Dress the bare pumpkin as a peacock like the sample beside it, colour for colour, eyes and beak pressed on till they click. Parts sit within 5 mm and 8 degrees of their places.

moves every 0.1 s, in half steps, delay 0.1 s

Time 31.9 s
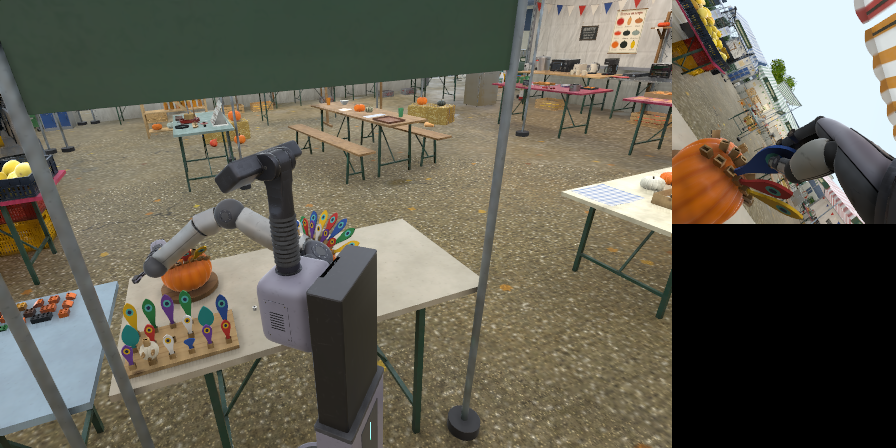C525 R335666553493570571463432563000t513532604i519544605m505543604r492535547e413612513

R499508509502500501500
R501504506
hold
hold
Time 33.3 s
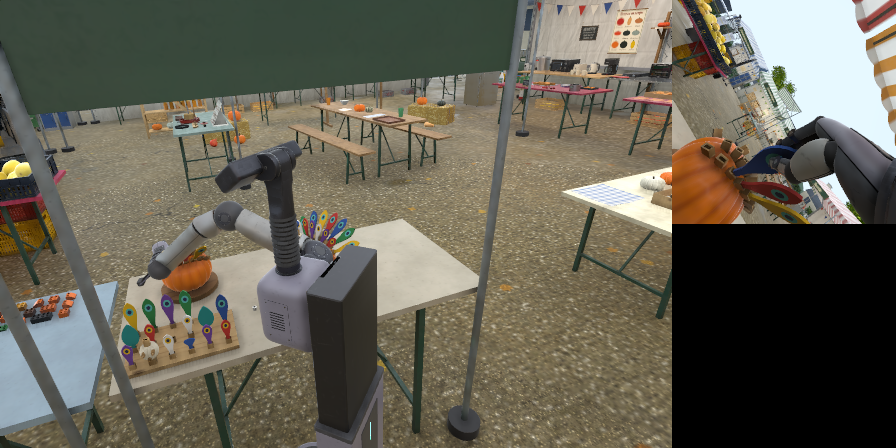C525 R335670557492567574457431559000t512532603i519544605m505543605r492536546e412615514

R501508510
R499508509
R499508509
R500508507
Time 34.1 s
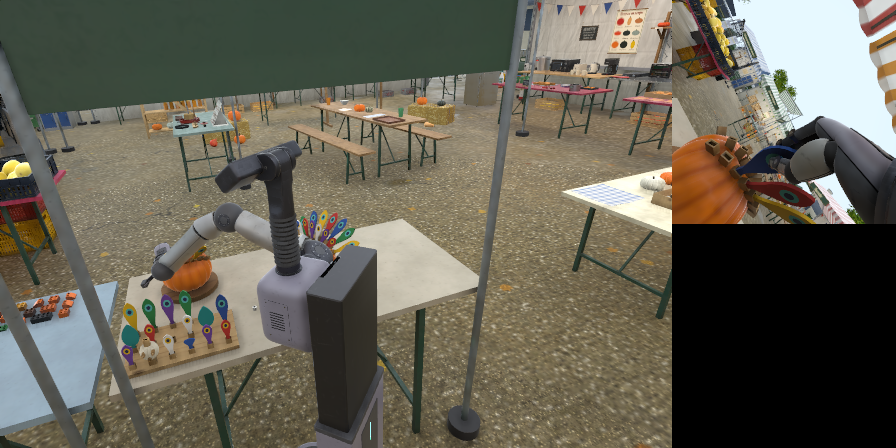C525 R334673560492567574456431558000t512532603i519544605m505543605r492536546e411617515

R500506507
R500504504
hold
hold
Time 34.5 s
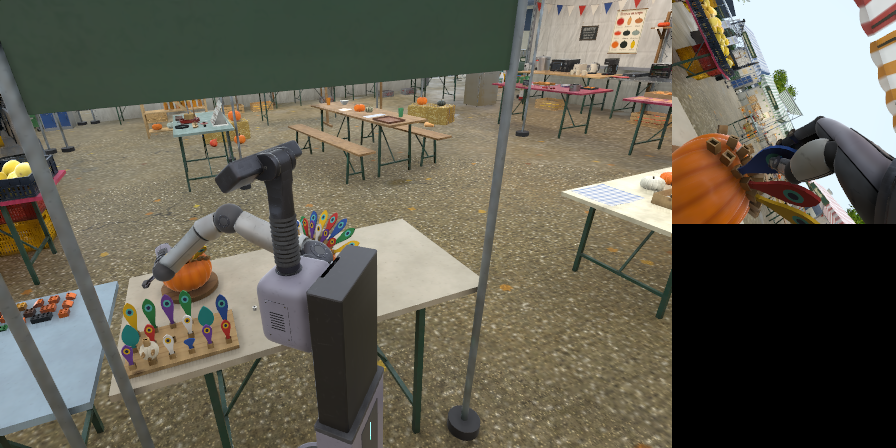C525 R334674561492567574456431558000t512532603i519544605m505543605r492536546e411618516

Rt502526488i497484493m499486492
R501502503t500512495i499493497m500494497
Rt500500499i500501500m500501500
R502502501t500499500i500502500m500502500
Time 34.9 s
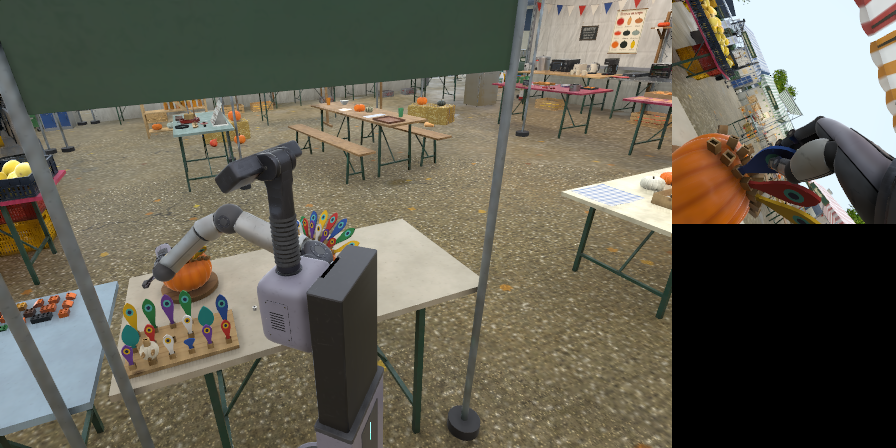C525 R334674561492567574456431558000t512532604i519544605m505543605r492536546e411618516

R501500498t500498500i500503500m500503500
R502496497t500497500i499504500m500503500
R502492494t500491500i499511500m499511500r500499503
R501490491t500486501i500515500m500516500r500499504
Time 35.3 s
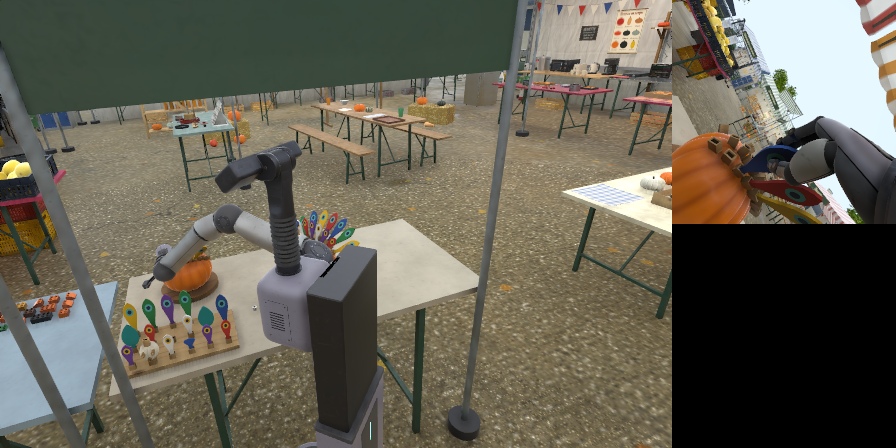C525 R334675562492567574456431558006t512529604i519547605m505547605r492536546e411618516

R502486485r500499504
R502478478t501494500i501507500r500499505
R506460461r500499504
R508444443499500502500r500499504e518462483
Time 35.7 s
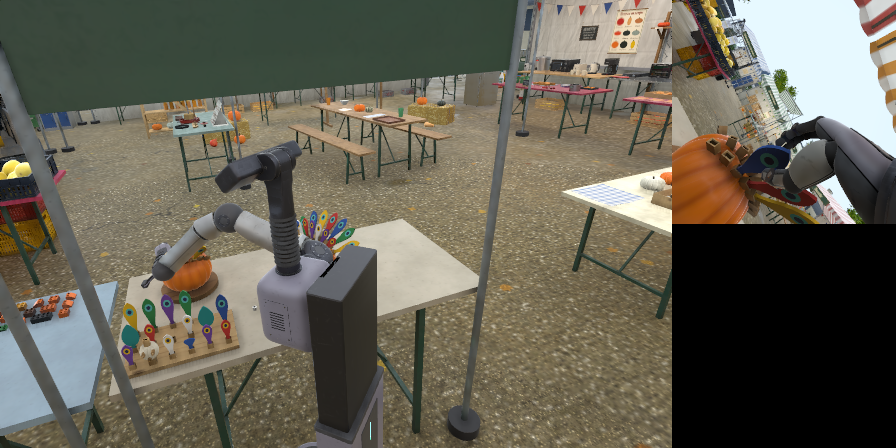C525 R334672559492567574456431558034t512516604i519562605m505562605r492535552e412615514

R517444432488502500500
R524458432477504499500
R533484440461508499500
R540508447447508497500
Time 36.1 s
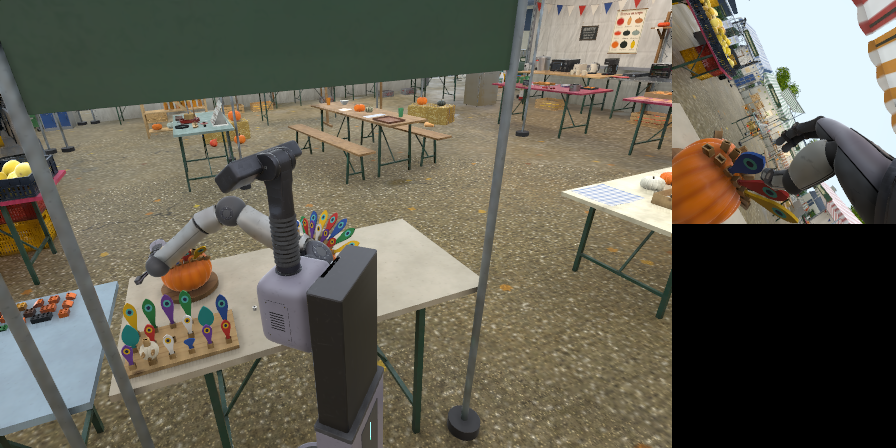C525 R337664548493573568457436564034t513516604i520563605m505563605r492534555e416607513

R547528456436510497500
R549542460428510497500e538484567
R551556464428512497500e537496576
R549568467430512498500
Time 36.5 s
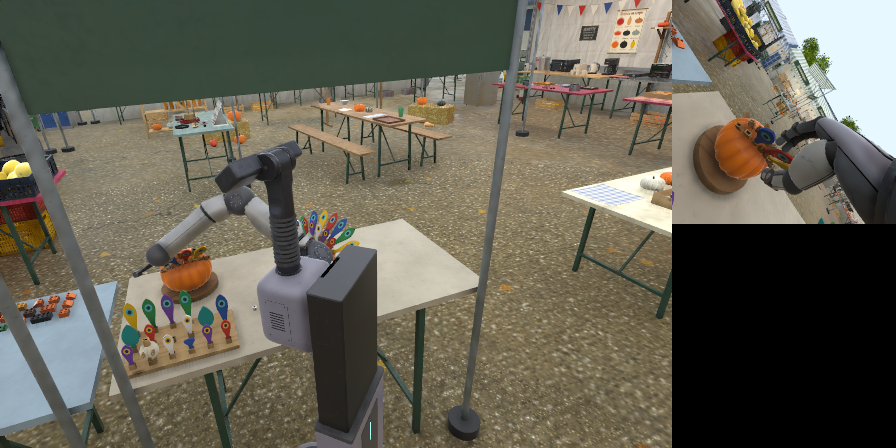C525 R345670539497593536461466585034t513516604i520563605m505563605r492534555e423604522

R540576474442510499500
R530578479454508497500
R519568486473504497500
R510552492487502499500
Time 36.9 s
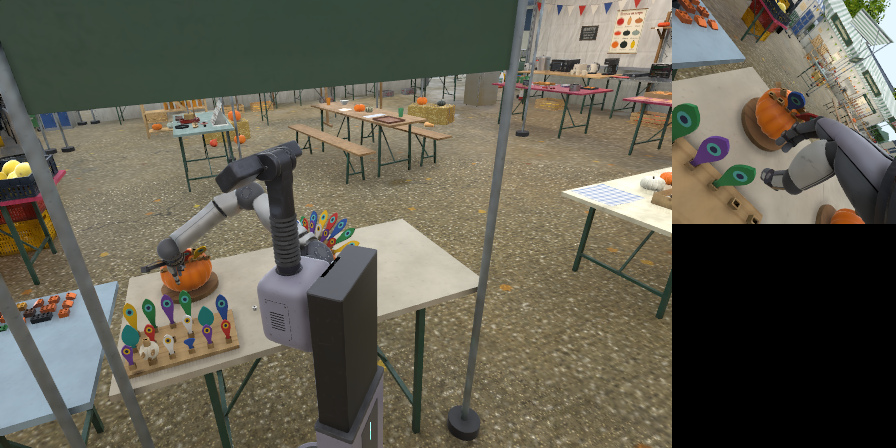C525 R352683534499600503466497594034t513516604i520563605m505563605r492534555e425607531

R505528496
R501512498
R501502498
hold
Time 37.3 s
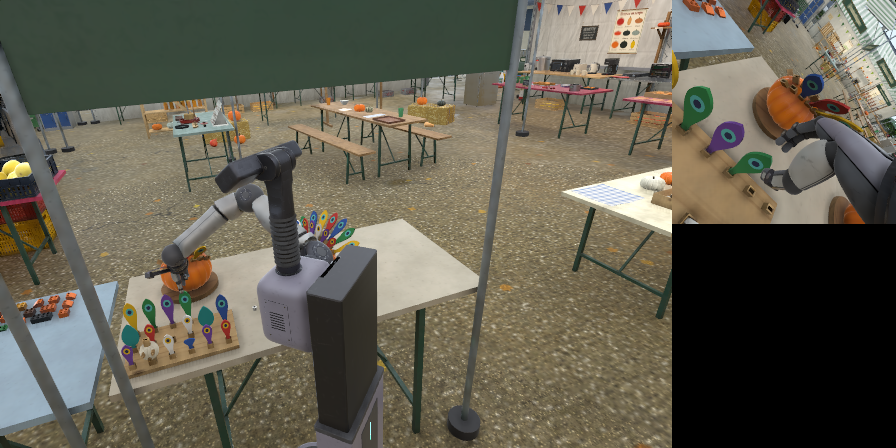C525 R353689533500600500466500594034t513516604i520563605m505563605r492534555e424608532

hold
R499510497t500504501i500495500m500496501e496510507
R500524496
R500544496t500504500i500495500m500495500
R502554497t500505500i500495500m500494500
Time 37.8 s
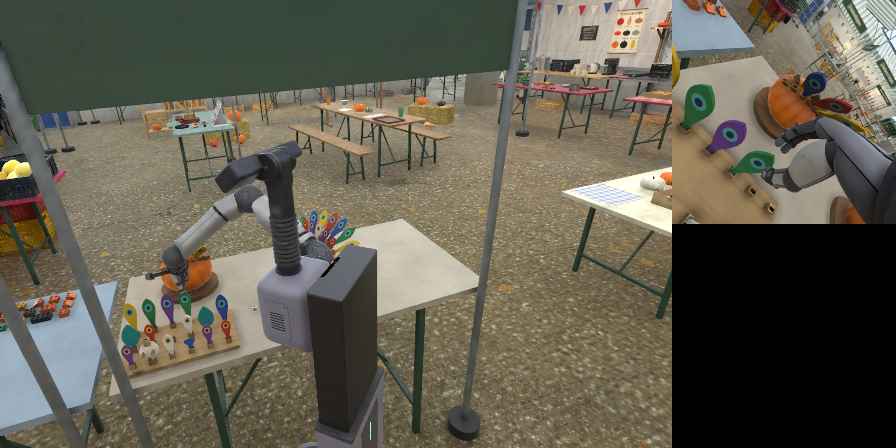C525 R353691533500600500466500594028t513519605i520559605m505559606r492534555e423610532

R502550497t500505500i500495500m500494500
R502538497i500495500m500494500
R501522498500500500500t500504500i500494500m500494500
Rt499505500i500494500m500494500
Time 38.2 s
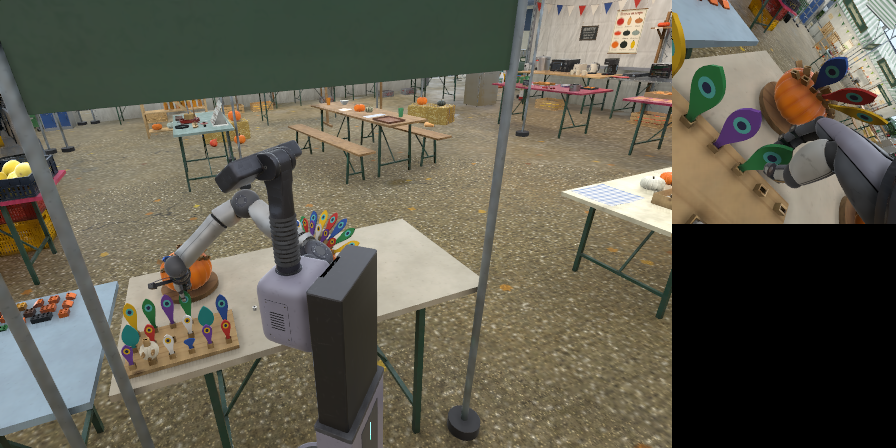C525 R353700533500600500466500594016t513524605i520553606m505552606r492534555e420614532

Rt499505500i500494500m500494500
Rt500505500i500494500m500494500
Rt500505500i500494500m500494500
Rt500506499m500496499
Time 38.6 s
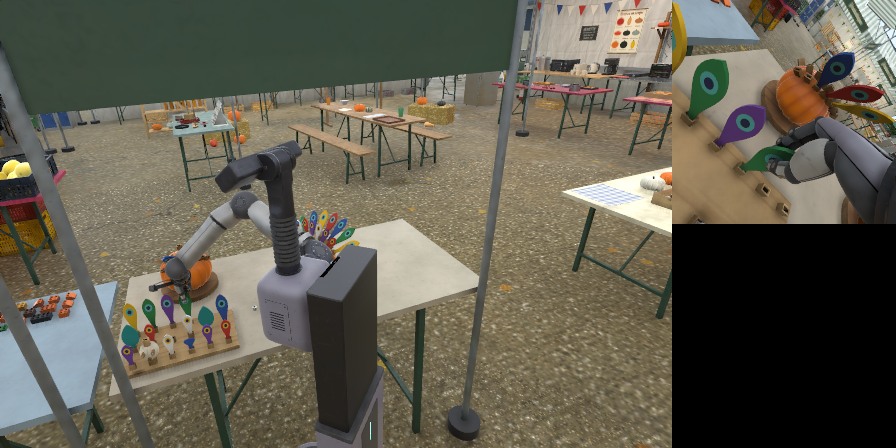C525 R353701533500600500466500594004t513529605i520546606m505545606r492534555e420614532

Rt501508497i499496498m500496497
Rt502521491i497490495m499491494r500500498
Rt504531483i496485492m498485490
Rt505533481i496484491m498484490r500500497
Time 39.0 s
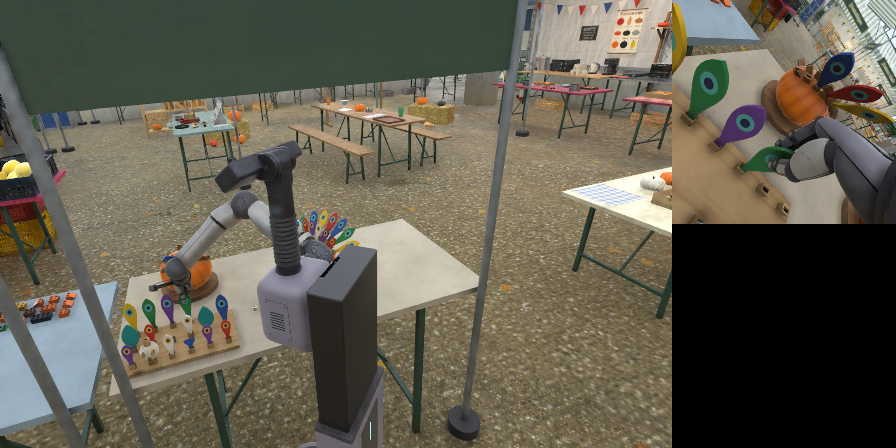C525 R353700533500600500466500594000t513531604i520544606m505544605r492534555e420614532

Rt505532482i496483491
R501496498r500500498
R499484497r500500498
R501466498r500500498
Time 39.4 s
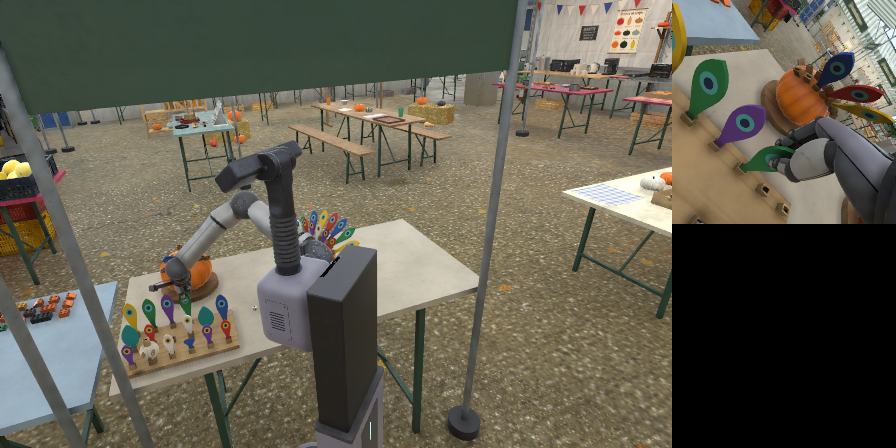C525 R353700533500600500466500594000t513532604i520543605m506544605r492534552e420614532

R503442502497504501500e522478509
R507424507494508501500r500500498e533472516
R514424519487520501500
R522436533481532504500
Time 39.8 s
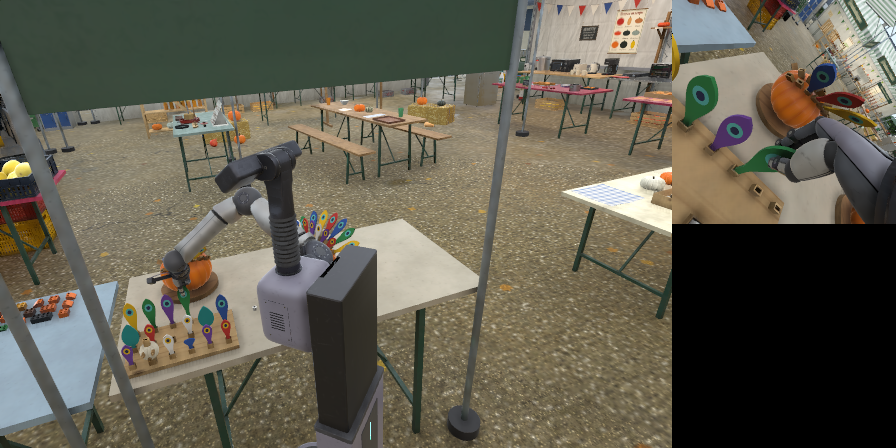C525 R353691534499600498469502595000t513532604i520543605m506544605r492534549e425609534

R532456546472546506500r500501498
R537472557467554507500
R541482562464560508500
R544488566464562508500e549514557
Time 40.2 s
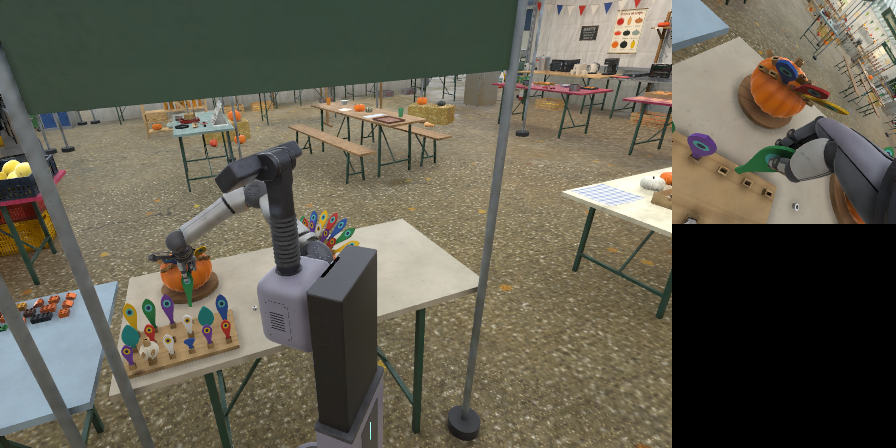C525 R358683542493598482495518598000t513532604i520543605m506544605r492535547e433608541

R545492564462564507500r500501500e552518556
R545494564462564507500e553522555
R546494562462564507500e554522549
R546492562464564508500
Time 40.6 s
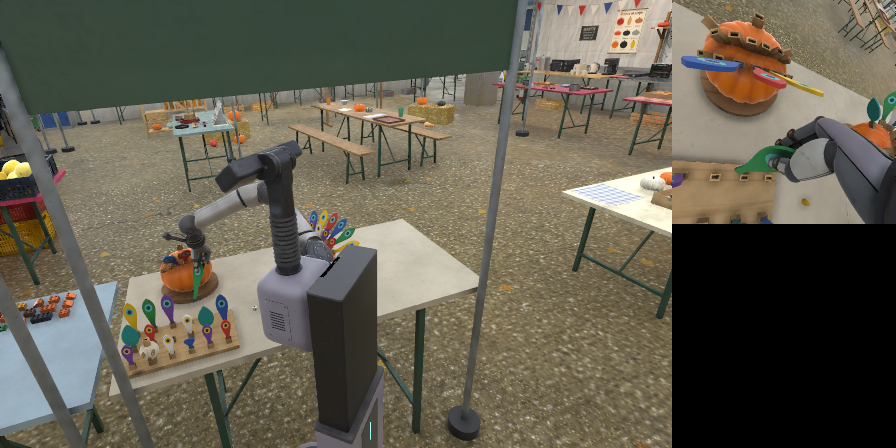C525 R365682553478591466530540587000t513532604i520543605m506544605r492536547e442611551

R546492562464564508500
R546492562464562508500
R547492560462562507500
R545492559461562509500e560532536
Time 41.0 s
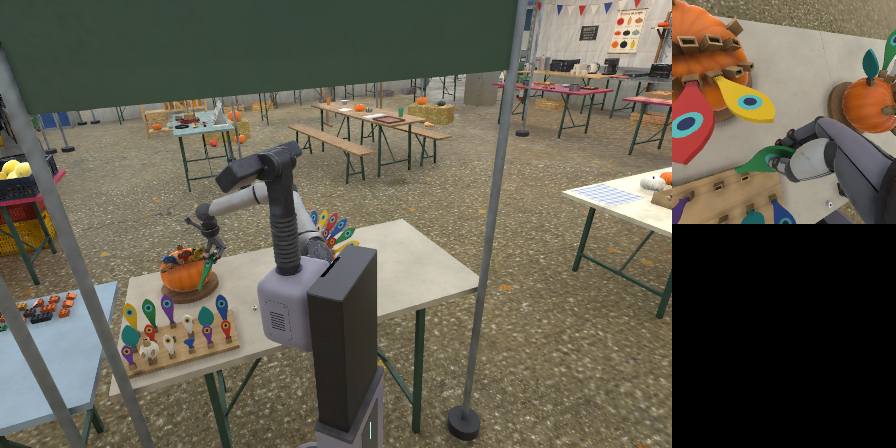C525 R373680564459581459556558559000t513532604i520543605m506544605r492536547e452615558

R545494559461564509500e560534533
R545494559464564508500e557534529
R545494559464564508500
R545492557464562508500
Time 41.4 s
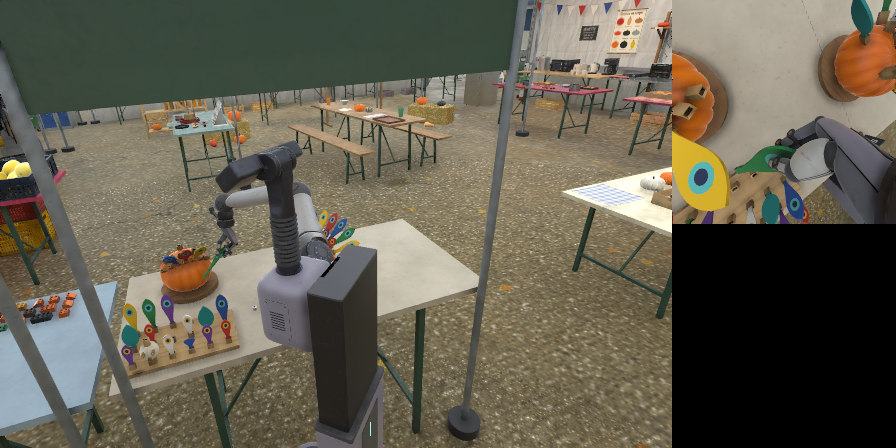C525 R379679573441570460567570524000t513532604i520543605m506544605r492536547e460619562

R545492557461562509500
R545494557461564509500
R543494556462564507500
R537494554464562508500
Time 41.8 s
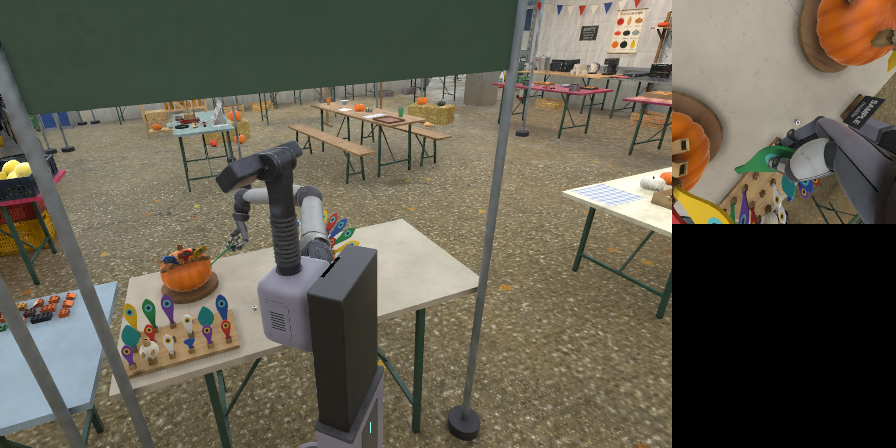C525 R386678584424559471565574481000t513532604i520543605m506544605r492536547e469625565

R527500548467556507500
R513504544471548508500
R494512532478538505500
R479516522486528503500
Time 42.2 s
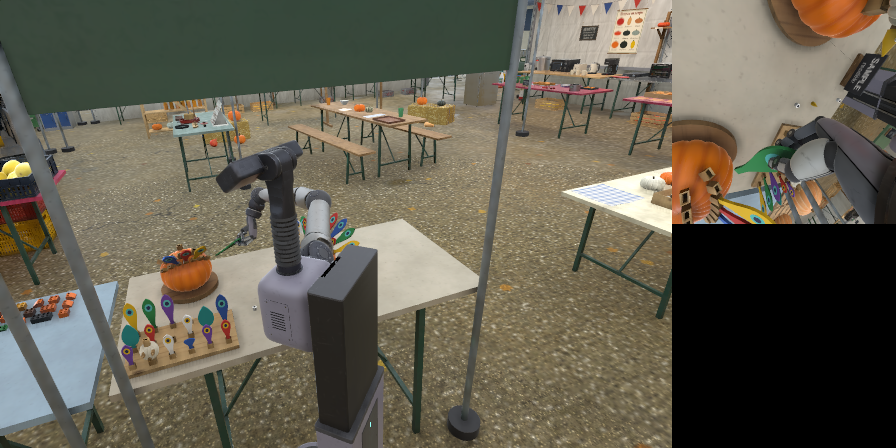C525 R391678595414550490546568443000t513532604i520543605m506544605r492536547e475630567

R472518511492516502500
R472514503496508502500
R479510499
R485506498
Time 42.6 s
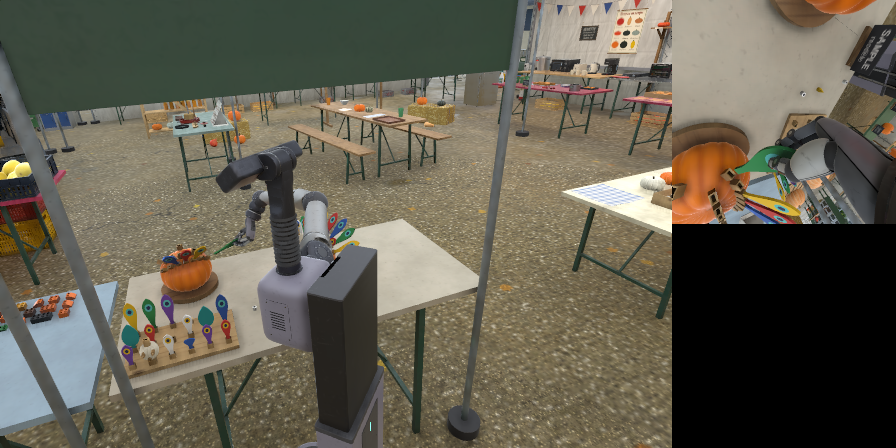C525 R387681597413549496540565436000t513532604i520543605m506544605r492536547e472630567

R492502497
hold
hold
hold
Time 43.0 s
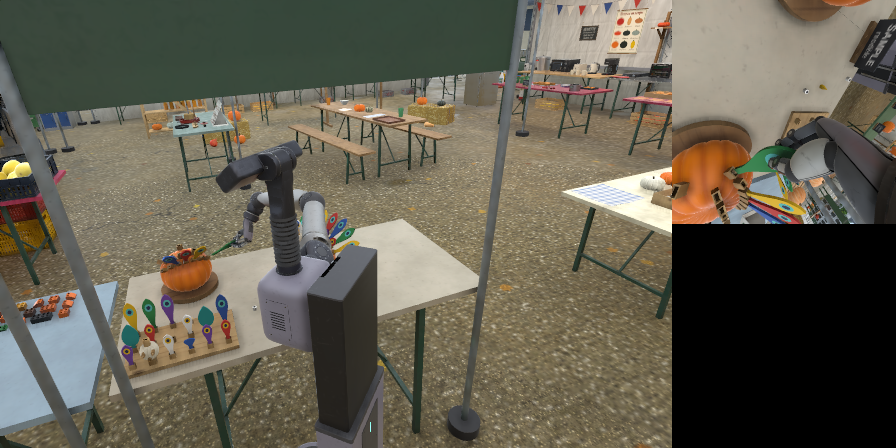C525 R385681597413548496539566435000t513532604i520543605m506544605r492536547e470630567

hold
R498500496
R493502496
R489504495
R487504494e489508502
R487504494
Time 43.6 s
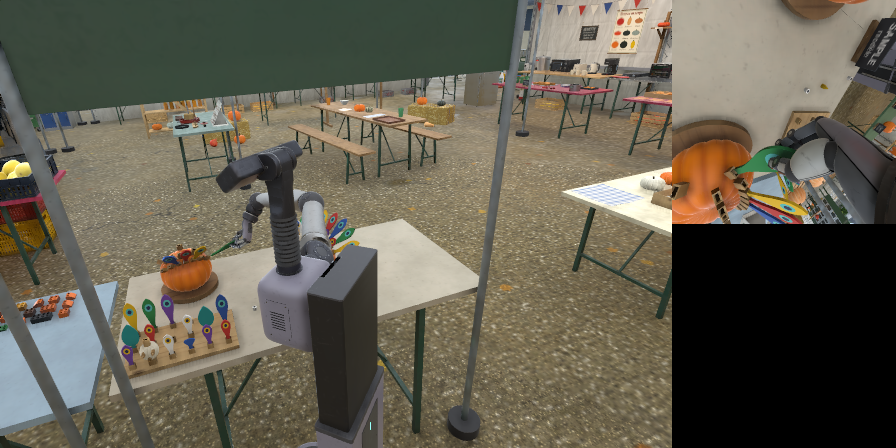C525 R384682597413548496539566435000t513532604i520543605m506544605r492536547e469630567

R489506495
R488506497
R488506497
R488504497
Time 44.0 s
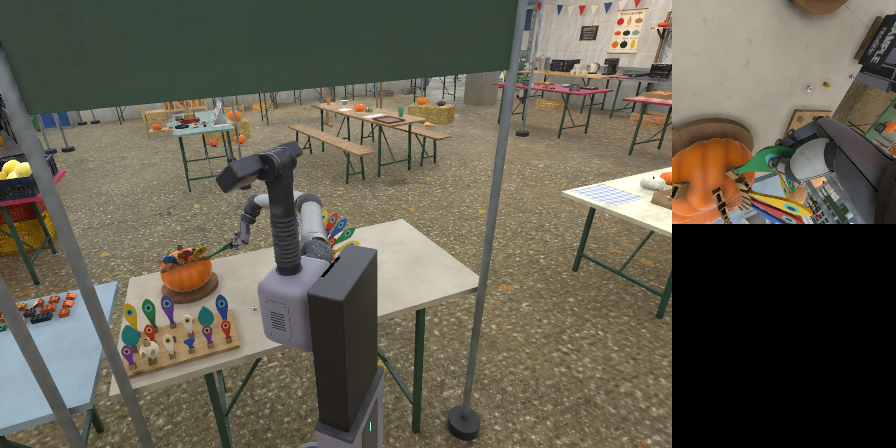C525 R381684597413548496539565435000t513532604i520543605m506544605r492536547e466631567

R488504497
R488504497
R488504497
R488504497
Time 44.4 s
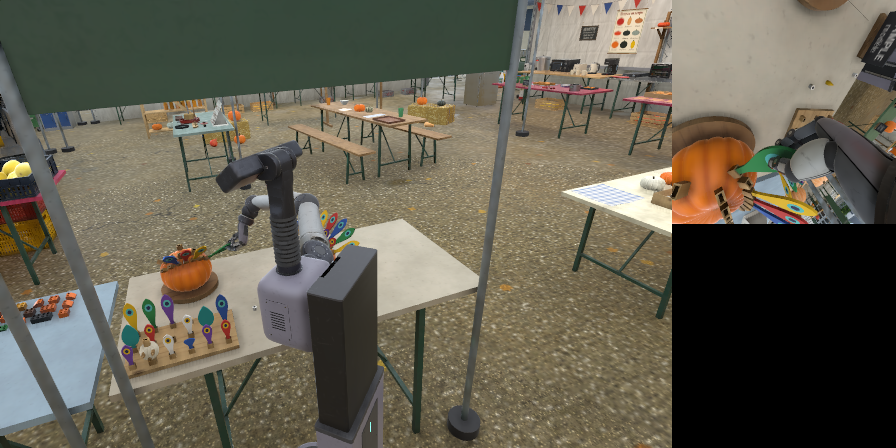C525 R379685597413548496539565435000t513532604i520543605m506544605r492536547e464632567

R488504497
R488506497
R489504498
hold
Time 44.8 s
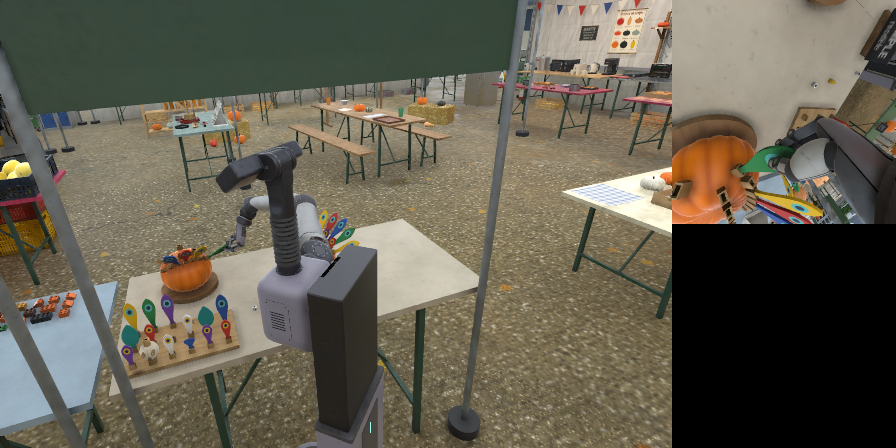C525 R378686597413548496539565435000t513532604i520543605m506544605r492536547e462632566

R501498498
hold
hold
hold
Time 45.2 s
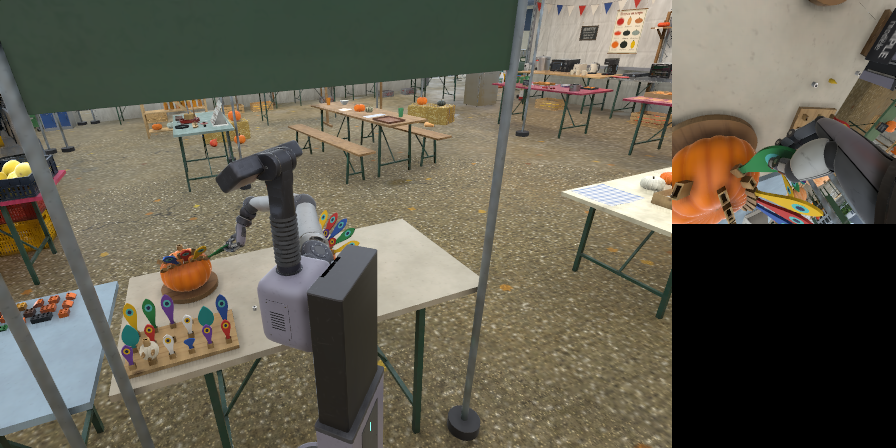C525 R378686597413548496539566435000t513532604i520543605m506544605r492536547e462632566

hold
R499498497
Rt504522490i497489495m499489494
R499498497t501505498i499497499m500497499
Rt500499500i500501500m501501500
Rt500498500i500502500m503503500
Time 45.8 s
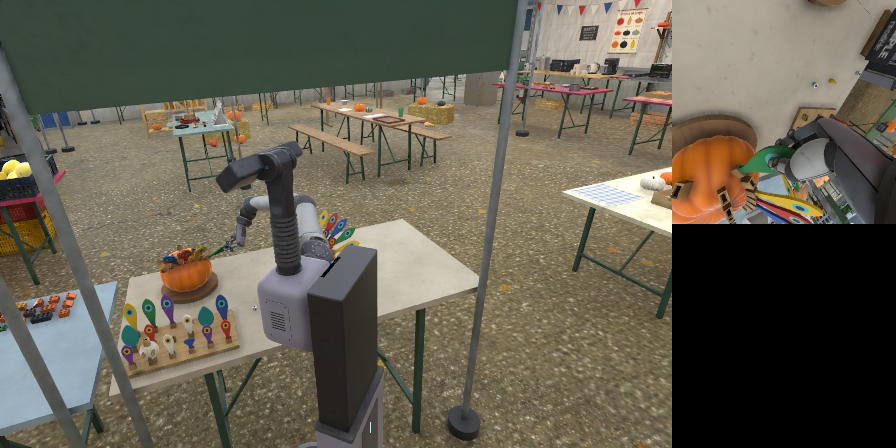C525 R378686597413548496539566435001t513531604i520544606m504544605r492536547e462632566

Rt500497500i500503500m501504500
R501498498t500496500i500506500m501507500r500500501
R504496498t500488500i500514500m500514500r500499504
R506494499t500488500i500515500m500515500r500499504
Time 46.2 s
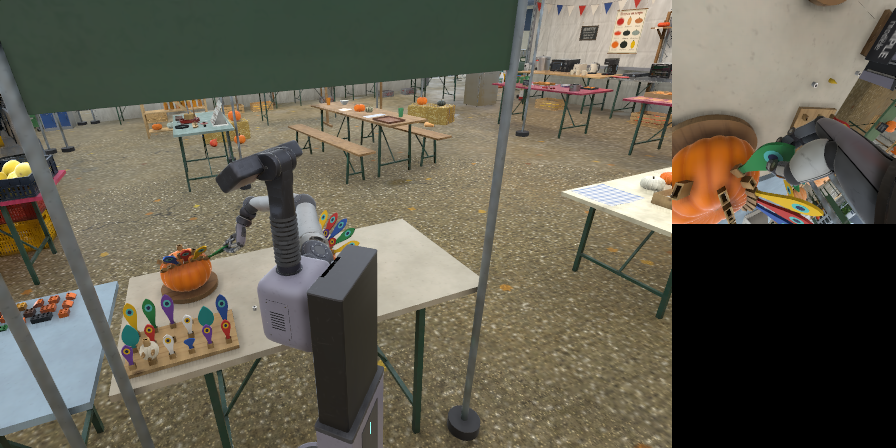C525 R377686597413548496539566435011t513527604i520550605m506550605r492536548e462632566

R511492498m500510500r500499505
R517490499r500499504
R530482498r500499503
R552470500r500500502
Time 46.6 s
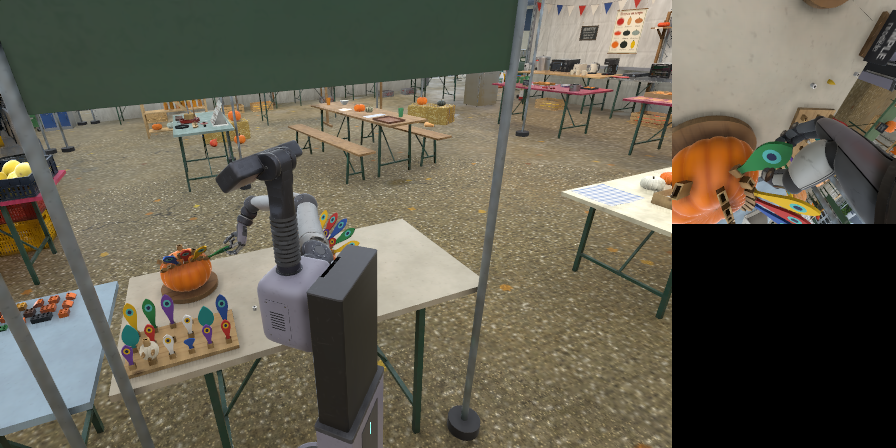C525 R380684597413548496539566435034t513516604i520563605m506563606r492534554e465631567

R570460497500496500500
R574458488502486497500r500500501
R563464476505474492500
R541474465509460486500
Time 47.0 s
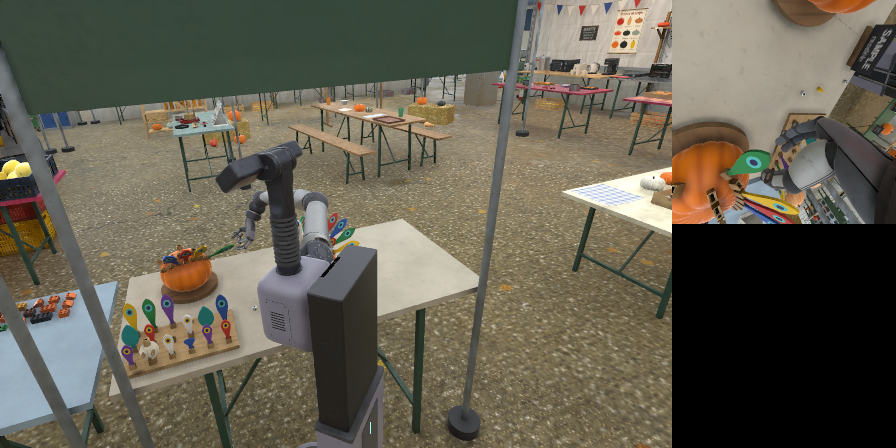C525 R389679597413548494541566437035t513516604i520563605m506563606r492534555e474631567

R520480453511448483500
R504488446515438481500
R494492442516432479500e444474491
R489496439517430477500
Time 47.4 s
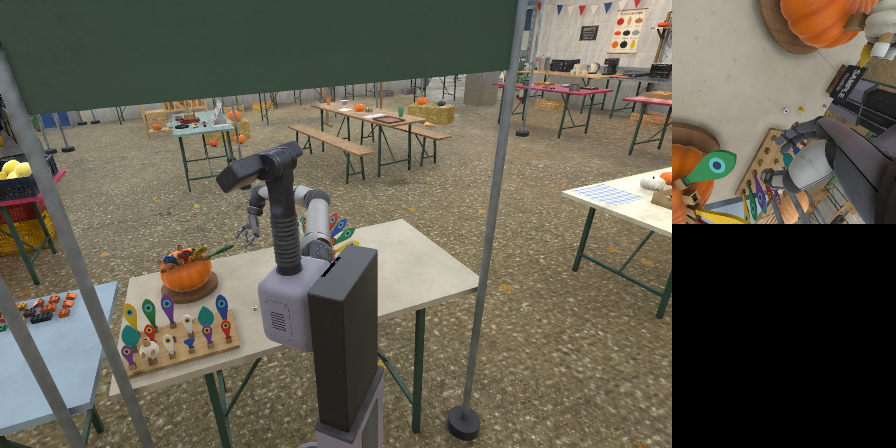C525 R395676588424558471565564460035t513516604i520563605m506563606r492534555e471626565

R486496437517430477500
R485496434517430477500
R485496434516428479500
R485496434516428479500
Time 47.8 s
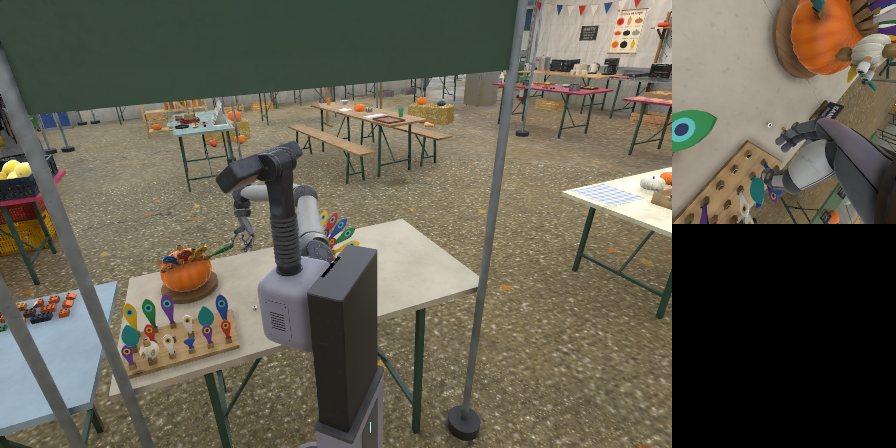C525 R393676576450571450583556498035t513516604i520563605m506563606r492534555e460620562

R485496434516428479500e441476474
R484496431517430477500e442478473
R484496431517430477500
R486498429517430477500
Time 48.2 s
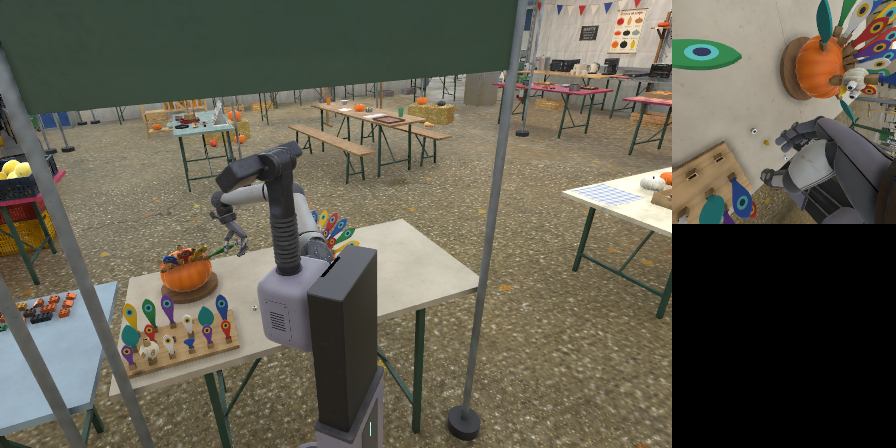C525 R392676566480580443582545534035t513516604i520563605m506563606r492534555e452617559

R486498429516430479500
R484498428516430479500e444466446
R485498427516430479500e445462437
R485498427516430479500e446458428
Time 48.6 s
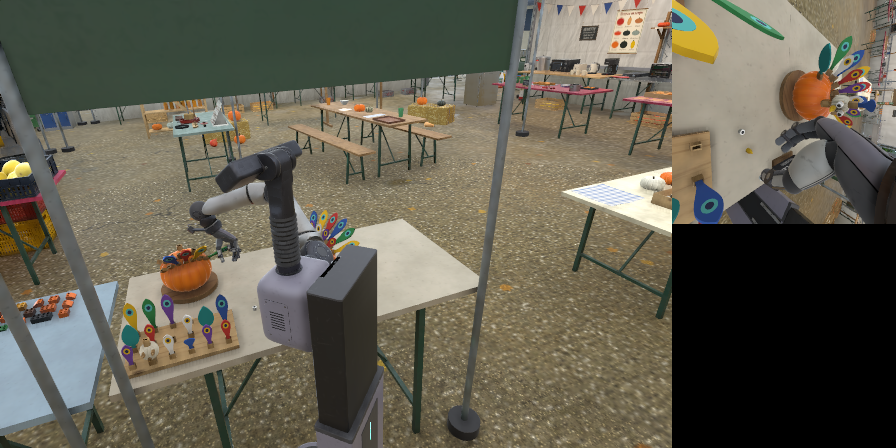C525 R390676553518586452561528574035t513516604i520563605m506563606r492534555e439610548

R488498426516430479500
R488498426516428479500
R489500424516428479500e458470424
R489500424516430479500e461470419
